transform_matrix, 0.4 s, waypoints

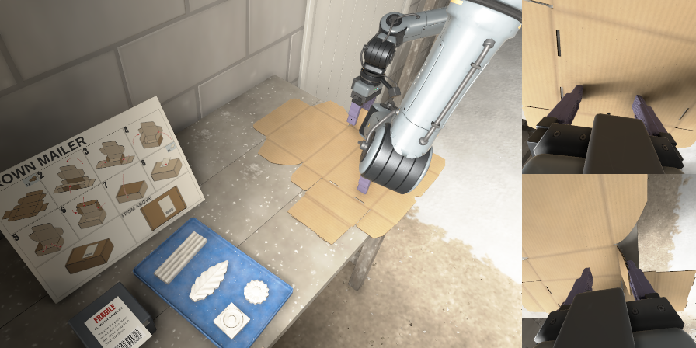R 342 -63 847, 0 13 -99, 0 -99 -13, 64. L 184 80 795, 0 0 -100, 0 -100 0, 93. Base. Camera -89 857 1630, 45 -50 -74, -72 -69 3
right matrix: 1.000 -0.003 0.000 0.342 -0.002 -0.992 0.129 -0.063 -0.001 -0.129 -0.992 0.847; gripper: 0.064
left matrix: 1.000 0.005 0.002 0.184 0.005 -1.000 0.001 0.080 0.002 -0.001 -1.000 0.795; gripper: 0.093
base: 0.000 0.000 0.000

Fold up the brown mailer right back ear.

right matrix: 1.000 -0.004 0.003 0.344 -0.004 -1.000 -0.004 -0.047 0.003 0.004 -1.000 0.817; gripper: 0.024
left matrix: 1.000 0.011 0.003 0.183 0.011 -1.000 -0.002 0.080 0.003 0.002 -1.000 0.790; gripper: 0.094
